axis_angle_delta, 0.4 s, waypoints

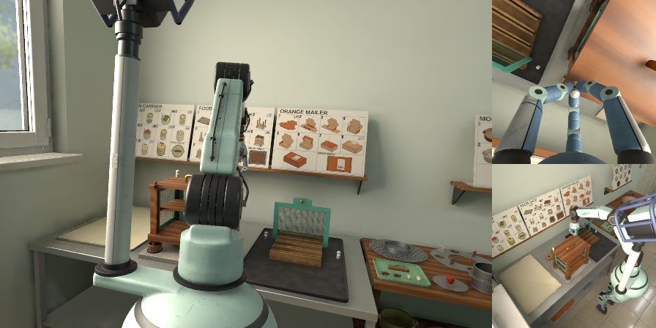R 542 124 309, 0 0 -100, 1 100 0, 6, tips 0 -10 145, 10 6 145, -11 6 145. Base. Camera -624 -227 533, 96 25 -14, 26 -96 5

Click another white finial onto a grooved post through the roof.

position: 0.0 0.0 0.1; rotation: 0.15 -0.98 -0.11 0.1; gripper: 0.8; thumb: 0.0 -0.1 0.0; index: 0.1 0.0 0.0; middle: -0.1 0.0 0.0
